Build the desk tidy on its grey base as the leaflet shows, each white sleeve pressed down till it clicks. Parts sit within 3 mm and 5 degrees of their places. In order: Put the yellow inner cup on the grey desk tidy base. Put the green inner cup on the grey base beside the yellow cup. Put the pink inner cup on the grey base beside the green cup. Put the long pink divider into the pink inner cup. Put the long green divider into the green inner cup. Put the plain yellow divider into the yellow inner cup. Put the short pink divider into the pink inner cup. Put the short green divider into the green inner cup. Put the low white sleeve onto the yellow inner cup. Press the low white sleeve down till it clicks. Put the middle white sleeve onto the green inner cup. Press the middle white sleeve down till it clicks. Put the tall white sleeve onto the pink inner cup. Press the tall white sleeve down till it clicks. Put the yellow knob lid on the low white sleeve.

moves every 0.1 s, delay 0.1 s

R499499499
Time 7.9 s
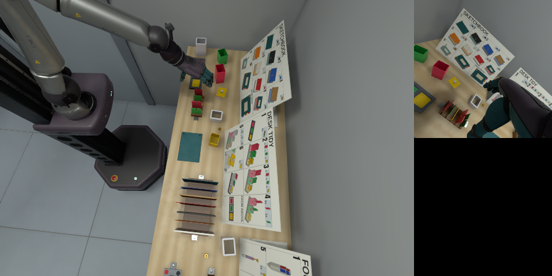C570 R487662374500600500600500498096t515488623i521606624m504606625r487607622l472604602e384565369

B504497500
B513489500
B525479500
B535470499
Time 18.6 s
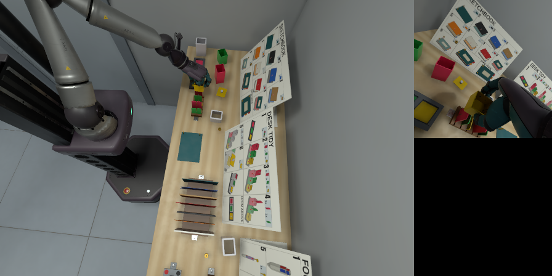C570 R490683389505600495599494484039t515520624i524573625m506574625r490543556l478542551e388582384

R485531553499497500500
R489544542
R492549528500498500500
R496545515
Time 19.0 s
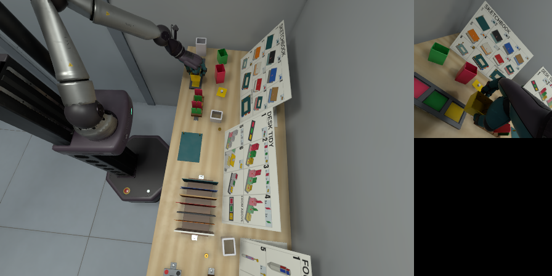C570 R485693409506600493599493488039t515520624i524573625m506574625r490543556l478542551e383595397

R498535506
R499521501
R499511500
hold
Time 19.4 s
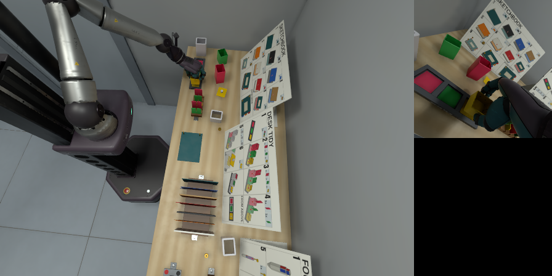C570 R484704411506600493599493489039t515520624i524573625m506574625r490543556l478542551e384601401

hold
hold
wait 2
R500502499
R500504499500500499500
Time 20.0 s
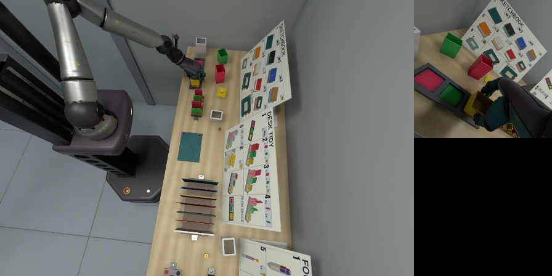C570 R484705411506600494599493489039t515520624i524573625m506574625r490543556l478542551e385601401

R500506499
R499506499
R498504500
R497502501501501500500
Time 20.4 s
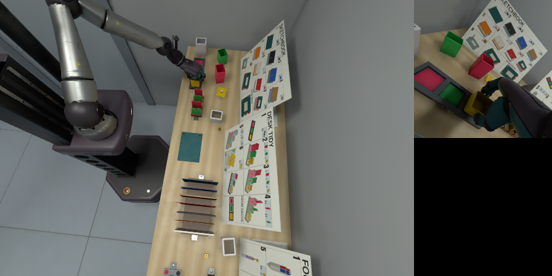C570 R484707411507600493599492489039t515520624i524573625m506574625r490543556l478542551e385603402

R498501501502501501500
R500501500503500502500
R501501499503500503500t502522495
R501502498503500504500
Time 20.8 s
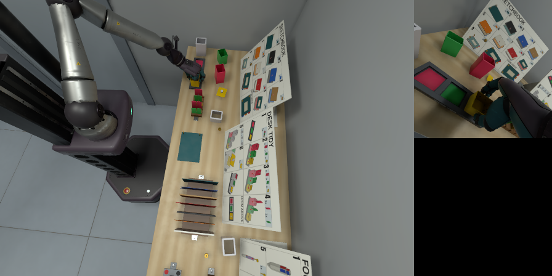C570 R484708412506600495599494488039t515520624i524574625m506574625r490543556l478542551e385603402

R501503497504500504500
R502504497504500504500t502516497i499492499m500492498
Rt501506499i500497499m500497499
Rt500499500i500501500m500501500
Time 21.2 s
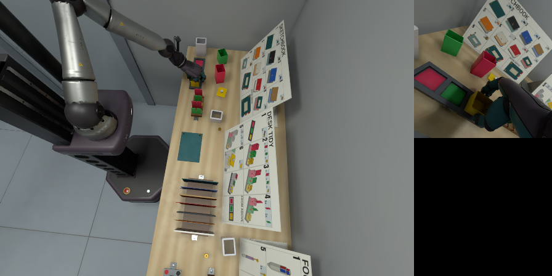C570 R485709411501600499599499488039t515520625i524574625m506574625r490543556l478542551e390599400

Rt500497500i500503500m500503500
Rt500496500i500505500m500505500
Rt500495500i500505500m500505500r500498503l500499504
Rt500497500i500502500m500502500r500499503l500499503
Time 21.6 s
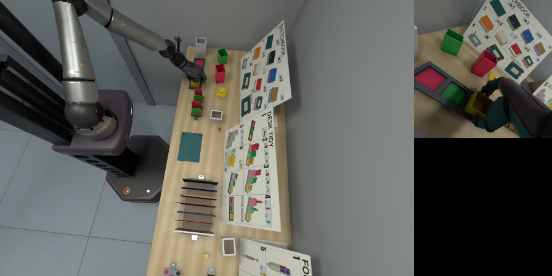C570 R485709411501600500599499488047t515516625i524578625m506578625r490543556l478542551e392599400

Rt500499500r500498507l501498506
Rt500501500r500500504l501499503
Rr500500504l500500503
Rr500500502l500500502
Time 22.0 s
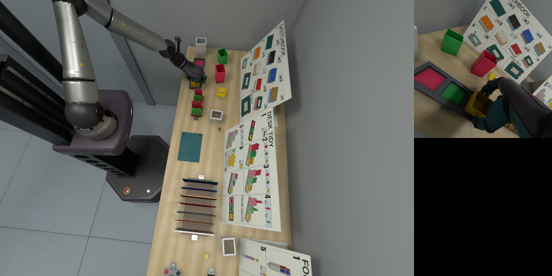C570 R485709411501600500599499488050t515514625i524579625m506579625r490541563l478540557e392599400

Rr500500502
hold
Rr500499501l501500501
Rr500499501
R500494499
R499485499r500500501
R500472500
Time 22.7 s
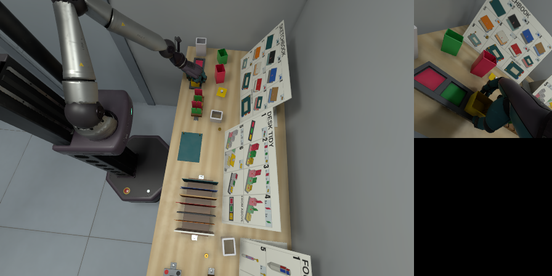C570 R485709411501600500599499488050t515515625i524579625m506579625r490540565l479539559e392598399

R502460502500499500500
R509454510500496500500
R519456521500493500500
R530467532500490500500t500496500i500504500m500504500
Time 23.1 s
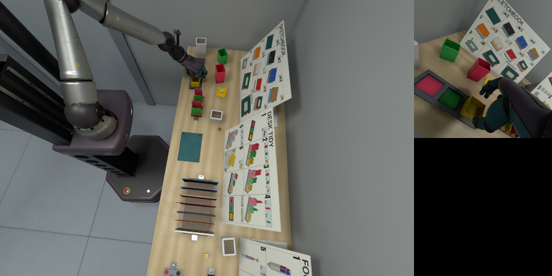C570 R486698412501600500599499489050t515515625i524579625m506579625r490540566l479540559e390592395

R538481541500487500500
R542492546500485500500t500496500
R544499548501485500500
R544502548501485500500
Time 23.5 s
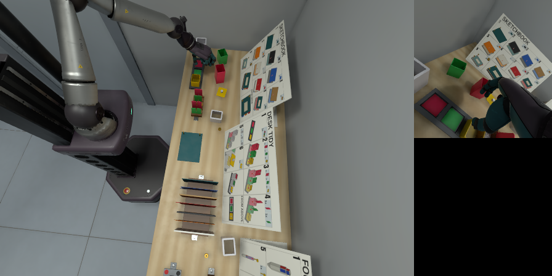C570 R497690424500600500600500502057t515511625i524583625m506583625r490540566l479540559e400591393

R545503548501485500500
R544504548501485500500
R543505546501485500500
R536509539501487500500
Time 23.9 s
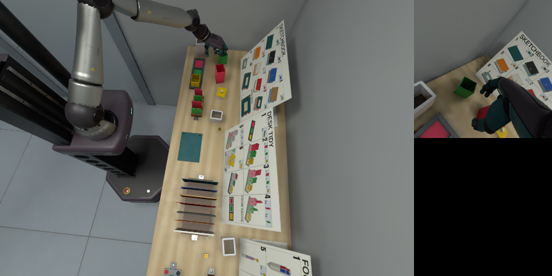C570 R512691440500600499598500519058t515510625i524583625m506583625r490540566l479540559e416597394

R525514527501491500500
R514516516
R505513507
R501508503501499499500
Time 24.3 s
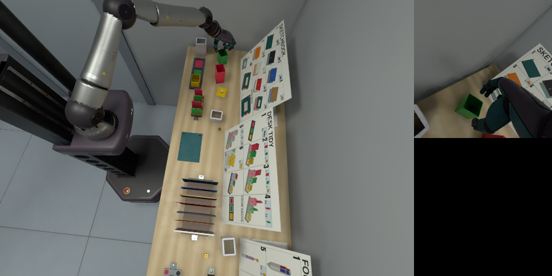C570 R522695450500600500595500530058t515510625i524583625m506583625r490540566l479540559e429607395

hold
hold
hold
hold
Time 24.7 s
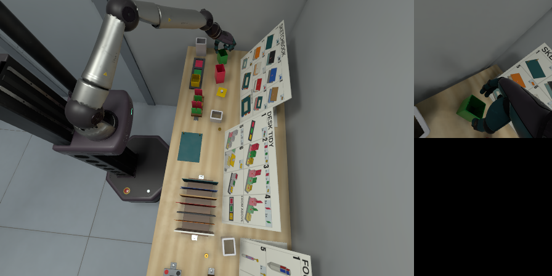C570 R522698451500600500595500531058t515510625i524583625m506583625r490540566l479540559e430608395

hold
R498506499
R498513499
R498520500
R499521500
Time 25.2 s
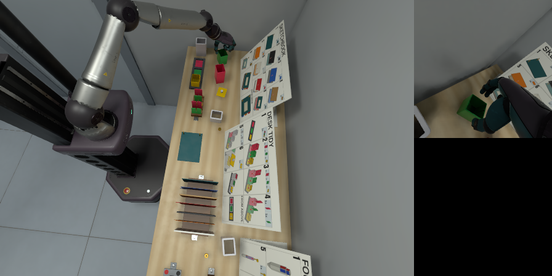C570 R522699452500600500595499531058t515510625i524583625m506583625r490540566l479540559e430609396

R499515499
hold
R499502499
Rt500506500i500494500m500494500
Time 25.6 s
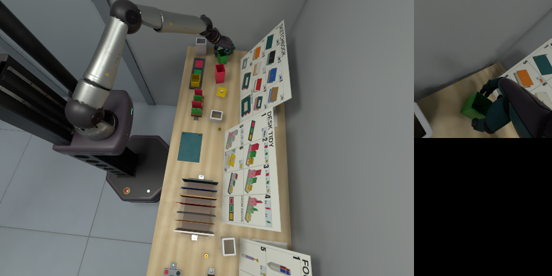C570 R522705452500600500595499531058t515510625i524583625m506583625r490540566l479540559e430612397

Rt500504500i500498500m500498500
Rt501519497i499491499m500492498r500500498l500500499
Rt500504500i500495500m500495500r500499500l500500501
Rt500503500i500495500r500500501
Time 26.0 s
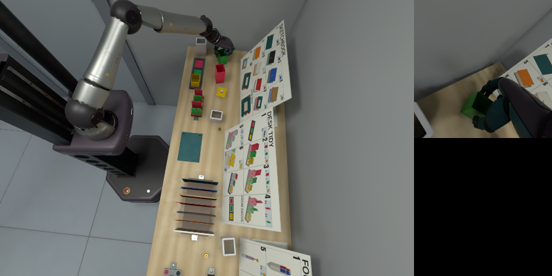C570 R522705452500600500595500531046t515518624i524578625m506579625r490540566l479540559e430612397

Rt501509499i500495500m500496500r500501500l500499500
Rt503528493i499489498m500489497r500500497l500500497
Rt505542483i498481495m499482493r500500497l501500497
R499498498i498480495m499481493r500500497l501501497
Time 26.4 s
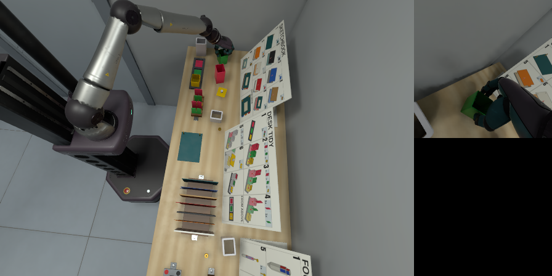C570 R522705452500600500595499531039t515521624i524575625m506576625r490541565l478539559e430612397

R498490498t504539484i498478494m499479493r500500497l501501498
R495482496500501501500t503536486m500480493l501500498
R484477489499505501500t502533488i498481495m500482494r500500497l500500498
R471478479499510502500t502529491i498484497m499485496l500500498
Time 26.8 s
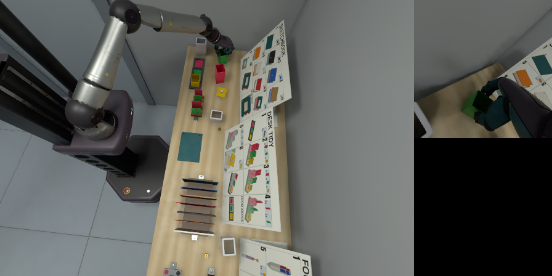C570 R522703451500600500595500531038t516523624i524575625m506575625r490540561l479540555e430611397

R458483472498515502500t502524493i499487497m499488496r500501497l500500498
R451487467497518502500t501521495i499488498m499489497r500501497l500501498
R449491464497519503500t501518495i499489498m500490497l500501498e444483506
R448492463497519503500t501518496i499490499m500491498r500501498e445485504
